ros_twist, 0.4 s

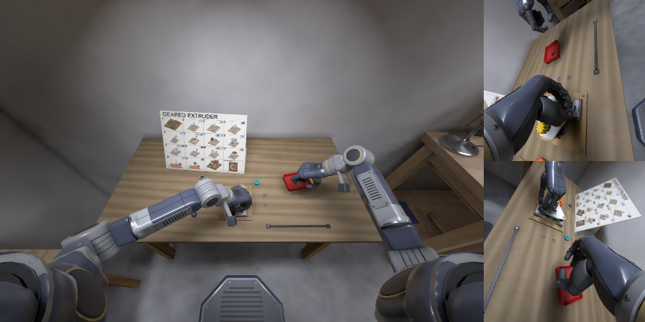R 481 -252 127, 0 0 -100, 34 94 0, 10, tips 17 29 107, 18 65 108, 6 43 74, -10 40 66, -21 39 60. L 412 1 68, 0 1 -100, -52 86 1, 16, tips 16 -31 124, 24 -62 126, 6 -61 126, -10 -40 61, -21 -39 56. Base. Head 0 50. Camera 111 0 733, 64 0 -77, 0 -100 0

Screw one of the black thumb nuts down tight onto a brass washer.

right_twist: {linear: {x: 0.000, y: 0.000, z: 0.000}, angular: {x: 0.00, y: 0.00, z: 0.00}}
right_gripper: {position: 0.010}
right_thumb: {thumb_x: 0.000, thumb_y: 0.000, thumb_z: 0.000}
right_index: {index_x: 0.000, index_y: 0.000, index_z: 0.000}
right_middle: {middle_x: 0.000, middle_y: 0.000, middle_z: 0.000}
right_ring: {ring_x: 0.000, ring_y: 0.000, ring_z: 0.000}
right_little: {little_x: 0.000, little_y: 0.000, little_z: 0.000}
left_twist: {linear: {x: -0.001, y: -0.001, z: 0.001}, angular: {x: 0.00, y: 0.01, z: -1.69}}
left_gripper: {position: 0.001}
left_thumb: {thumb_x: 0.000, thumb_y: 0.000, thumb_z: 0.000}
left_index: {index_x: 0.000, index_y: 0.000, index_z: 0.000}
left_middle: {middle_x: 0.000, middle_y: 0.000, middle_z: 0.000}
left_ring: {ring_x: 0.000, ring_y: -0.001, ring_z: -0.008}
left_little: {little_x: -0.001, little_y: 0.000, little_z: -0.005}
cmd_vel: {linear: {x: 0.000, y: 0.000}, angular: {z: 0.000}}
head: {pan: 0.00, tilt: 0.00}
